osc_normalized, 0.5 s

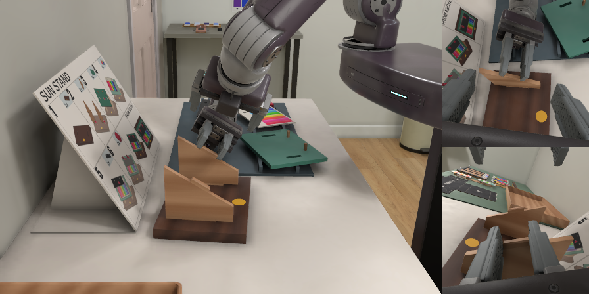R 481 -22 97, 37 93 1, 80 -33 50, 33. L 479 45 187, -6 -73 -68, -88 36 -31, 94. Base. Camera 711 792 443, -27 -88 -38, -96 29 1

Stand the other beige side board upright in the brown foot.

[0.003, -0.006, -0.037, -0.004, 0.018, 0.006, 1.00, 0.001, 0.001, 0.000, 0.000, 0.000, 0.000, -1.00, 0.000, 0.000, 0.000]
